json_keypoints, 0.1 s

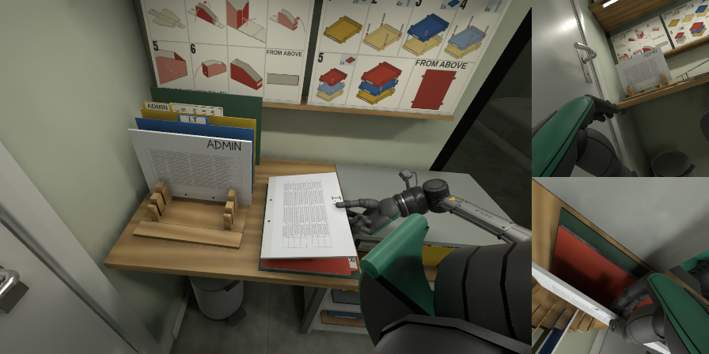R 308 -487 896, 68 73 10, 4 10 -99, 1, tips 16 37 125, 24 53 126, 6 54 125, -10 43 56, -22 42 51. L 218 199 780, 44 -68 -59, -62 25 -75, 96, tips 15 12 123, 21 -106 124, 4 -106 125, -13 -107 122, -28 -104 102. Base. Head -38 36. Camera 104 -54 1353, 59 -49 -64, -61 -79 5
{"right": {"points": [226.7, -573.9, 884.1, 307.9, -487.6, 906.1, 308.6, -485.6, 885.0], "thumb": [15.7, 37.2, 124.9], "index": [24.2, 53.2, 125.7], "middle": [5.6, 53.7, 124.8], "ring": [-10.0, 43.1, 56.1], "little": [-22.0, 42.1, 51.0]}, "left": {"points": [165.4, 280.3, 850.7, 182.4, 213.6, 736.6, 253.9, 184.5, 823.1], "thumb": [15.0, 12.0, 123.1], "index": [21.1, -105.7, 124.2], "middle": [4.0, -106.2, 125.3], "ring": [-12.5, -106.9, 121.5], "little": [-28.1, -104.4, 102.2]}, "base": [0.0, 0.0, 0.000], "head": [-0.660, 0.636]}

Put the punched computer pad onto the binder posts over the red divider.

{"right": {"points": [226.7, -574.1, 881.1, 307.8, -487.8, 903.0, 308.6, -485.9, 883.1], "thumb": [19.2, 63.2, 113.9], "index": [21.3, 41.0, 121.0], "middle": [5.4, 45.2, 120.7], "ring": [-10.3, 42.5, 56.0], "little": [-21.7, 42.1, 50.9]}, "left": {"points": [165.2, 280.7, 850.6, 182.2, 213.9, 736.5, 253.7, 184.9, 823.1]}, "head": [-0.659, 0.636]}
